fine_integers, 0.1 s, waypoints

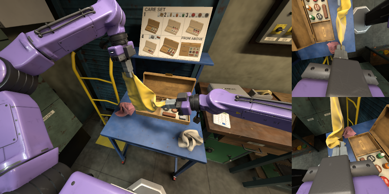R 453 26 1064, 11 88 -46, 99 -12 0, 5. L 483 197 1183, -7 -23 -97, -95 32 -1, 2. Base. Camera 129 22 1412, 70 20 -69, 27 -96 0
45282,2616,106367,-16605,-14682,-10191,507,48285,19731,118310,17185,-23839,2184,179,0,0,0

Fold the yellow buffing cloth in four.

45395,2398,109333,-18157,-16393,-8364,0,47625,21744,115044,18358,-21946,3322,0,3,0,1
